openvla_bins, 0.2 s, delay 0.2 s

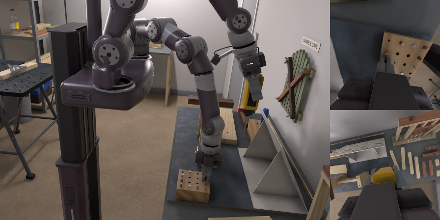R 273 -51 848, 33 87 36, -10 41 -91, 46. L 155 257 1075, -6 91 40, -99 -10 9, 6. Base. Camera 1572, 6 -91 -41

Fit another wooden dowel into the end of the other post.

128 128 128 128 128 128 98 129 114 124 128 128 128 0 128 128 128
